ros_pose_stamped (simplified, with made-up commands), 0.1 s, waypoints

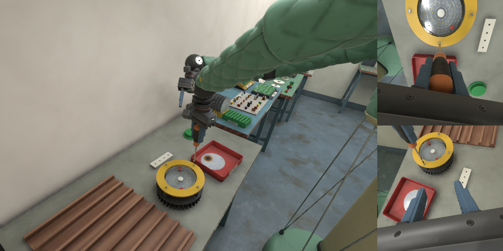R 834 -241 265, 7 71 -70, 99 -10 0, 50. L 786 -51 230, 0 0 -100, 67 -74 0, 27. Base. Camera 841 551 658, -2 -85 -53, -100 -3 9
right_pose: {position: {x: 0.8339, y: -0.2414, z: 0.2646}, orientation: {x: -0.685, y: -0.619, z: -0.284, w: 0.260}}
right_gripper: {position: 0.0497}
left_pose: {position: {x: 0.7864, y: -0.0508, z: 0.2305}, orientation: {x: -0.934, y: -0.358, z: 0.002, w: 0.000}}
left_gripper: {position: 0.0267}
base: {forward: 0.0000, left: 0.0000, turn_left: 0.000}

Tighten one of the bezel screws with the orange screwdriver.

right_pose: {position: {x: 0.8337, y: -0.2414, z: 0.2644}, orientation: {x: -0.688, y: -0.616, z: -0.282, w: 0.261}}
left_pose: {position: {x: 0.7860, y: -0.0512, z: 0.2303}, orientation: {x: -0.914, y: -0.406, z: -0.002, w: -0.001}}
left_gripper: {position: 0.0005}
